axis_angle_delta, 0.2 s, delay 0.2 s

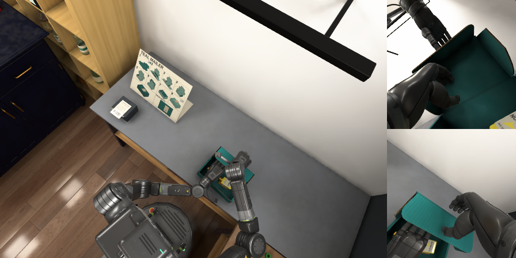R 571 -1 246, 5 1 -100, 99 11 5, 53, tips 15 12 124, 21 80 125, 4 80 125, -12 81 122, -28 83 109. L 559 26 131, 91 4 -42, -42 -2 -91, 42, tips 15 -18 125, 21 -75 126, 4 -75 125, -12 -76 122, -28 -78 109. Base. Camera 125 -14 1374, 33 24 -91, 73 -68 8

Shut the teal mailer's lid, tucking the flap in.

right position: 0.0 0.0 -2.0; rotation: -0.90 -0.24 -0.35 0.1; gripper: 5.5; thumb: -0.1 -0.2 0.0; index: 0.0 0.0 0.0; middle: 0.0 0.0 0.0; ring: 0.0 0.0 0.0; little: 0.0 0.0 0.0
left position: -8.5 0.4 0.3; rotation: -0.22 0.95 -0.23 0.2; gripper: 4.2; thumb: 0.0 0.0 0.0; index: 0.0 -0.1 0.0; middle: 0.0 0.0 0.0; ring: 0.0 0.0 0.0; little: 0.0 0.0 0.0
base: 0.0 0.0 0.0
